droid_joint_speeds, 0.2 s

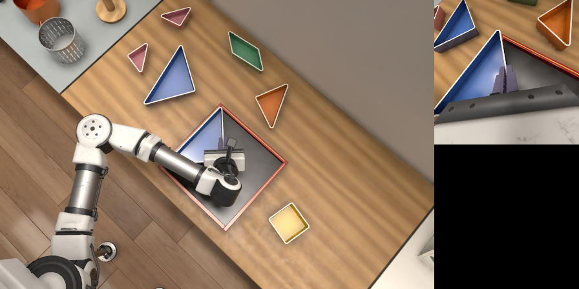R joints -40 85 91 120 137 112 -112, 758 -38 70, 55 47 -69, 66 -75 1, 3. Torso joints 529. Base. Camera 544 -194 1149, 18 15 -97, 63 -77 0

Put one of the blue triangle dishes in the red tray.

[0.14, 1.40, 0.82, 0.02, -1.07, -1.09, -0.92, 1.00, -0.005, 0.000, 0.000, 0.00]
